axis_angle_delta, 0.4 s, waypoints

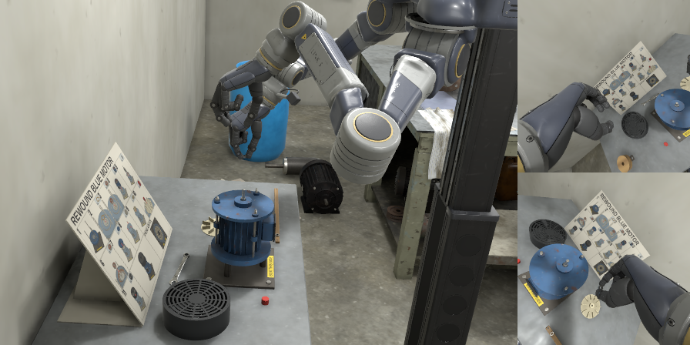R 431 -103 281, -1 0 -100, 91 41 -1, 0, tips 15 36 124, 16 57 125, 6 44 66, -10 42 59, -22 40 54. L 443 164 472, 2 1 -100, -98 17 -2, 26, tips 15 -27 124, 24 -67 125, 7 -67 125, -10 -40 66, -21 -39 59. Base. Camera 406 1308 898, -1 -90 -43, -100 -2 5

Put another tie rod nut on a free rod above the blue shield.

right position: -1.0 6.0 0.4; rotation: 0.00 -0.01 1.00 26.8; thumb: 0.1 0.9 -0.2; index: 0.1 -0.8 -0.2; middle: 0.0 0.1 -0.3; ring: 0.0 0.1 -0.3; little: 0.0 0.1 -0.3
left position: 0.0 0.0 0.0; rotation: -0.23 -0.11 -0.97 0.1; gripper: 2.6; index: 0.0 0.0 -0.1; middle: 0.0 0.0 0.0; ring: 0.0 0.0 0.0; little: 0.0 0.0 0.0
base: 0.0 0.0 0.0
